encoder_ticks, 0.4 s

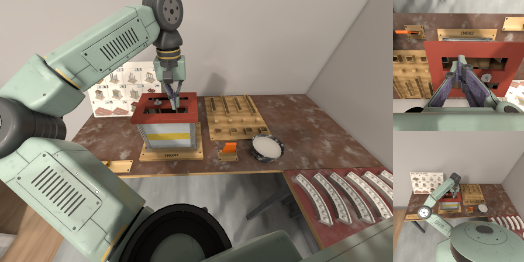R joints -48 111 63 104 61 109 129, 635 -71 252, 0 0 -100, 26 97 0, 0. Torso joints 612. Base. Head -17 47. Camera 232 -23 529, 65 -20 -73, -30 -95 0
1504,3316,2765,3228,2745,3287,3515,0,612,0,0,2048,1851,2582

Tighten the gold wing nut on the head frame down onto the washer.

1518,3318,2783,3198,2759,3285,3538,0,612,0,0,2048,1851,2582
